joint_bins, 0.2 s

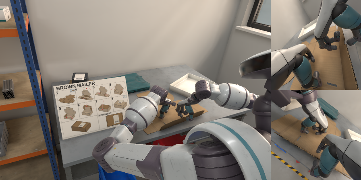R joints 83 51 -63 121 52 -86 54, 630 -157 39, -25 -3 -97, 96 14 -25, 18, tips 24 31 133, 25 84 135, 8 54 93. L joints 80 26 -58 101 50 -69 11, 733 -66 15, 0 0 -100, -65 76 0, 23, tips 24 -28 133, 25 -89 135, 9 -54 92. Torso joints 419. Base. Camera -126 542 800, 79 -35 -51, -38 -92 6

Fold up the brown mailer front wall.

128 127 128 127 128 127 129 31 128 128 128 128 127 128 128 128 128 130 124 130 121 120 126 138 51 128 128 128 128 128 128 128 128 128 128 128 128 128
